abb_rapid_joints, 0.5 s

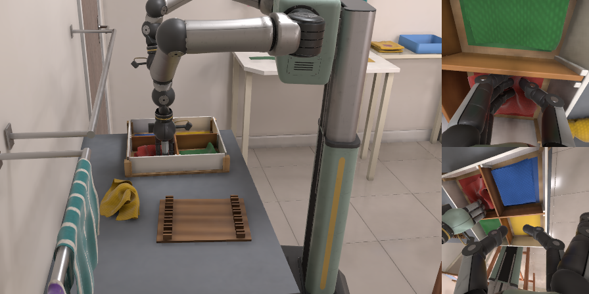R joints 103 31 -112 93 -68 23 -121, 532 -123 200, -15 20 -97, 6 -98 -21, 26, tips 0 -22 145, 23 103 129, 0 21 147, -23 103 129. L joints 93 16 -127 95 -51 -1 90, 491 72 33, 1 -5 -100, -19 98 -5, 8, tips 0 15 145, 23 -3 146, 0 -10 146, -23 -6 147. Torso joints 800. Base. Camera 241 1535 800, 3 -90 -44, -100 -5 3
T_ROB_R: MoveAbsJ [102.8,30.7,-111.6,93.1,-67.5,22.8,-120.7], vmax, fine, tool0;
T_ROB_R: g_MoveTo 25.6;
T_ROB_R: Set_thumb [0.0,-22.4,144.7];
T_ROB_R: Set_index [23.0,102.5,129.1];
T_ROB_R: Set_middle [0.0,21.0,146.5];
T_ROB_R: Set_ring [-23.0,102.5,128.8];
T_ROB_L: MoveAbsJ [92.5,15.6,-126.8,95.3,-50.8,-0.9,89.9], vmax, fine, tool0;
T_ROB_L: g_MoveTo 7.7;
T_ROB_L: Set_thumb [0.0,15.3,144.7];
T_ROB_L: Set_index [23.0,-3.4,146.1];
T_ROB_L: Set_middle [0.0,-10.1,146.4];
T_ROB_L: Set_ring [-23.0,-5.7,146.5];
Set_torso [799.7];
Set_base [0.0,0.0,0.0];

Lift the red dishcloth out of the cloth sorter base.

T_ROB_R: MoveAbsJ [102.7,30.7,-111.7,93.1,-67.5,22.8,-120.7], vmax, fine, tool0;
T_ROB_R: g_MoveTo 26.1;
T_ROB_R: Set_thumb [0.0,-22.5,144.6];
T_ROB_R: Set_index [23.0,102.2,128.9];
T_ROB_R: Set_middle [0.0,21.5,147.0];
T_ROB_R: Set_ring [-23.0,102.1,129.3];
T_ROB_L: MoveAbsJ [91.8,16.2,-125.1,95.2,-52.5,-1.3,89.3], vmax, fine, tool0;
T_ROB_L: g_MoveTo 0.0;
T_ROB_L: Set_thumb [0.0,5.8,141.3];
T_ROB_L: Set_index [23.0,-1.1,144.9];
T_ROB_L: Set_middle [0.0,-4.6,144.8];
T_ROB_L: Set_ring [-23.0,0.3,144.4];
Set_base [0.0,-0.1,0.0];
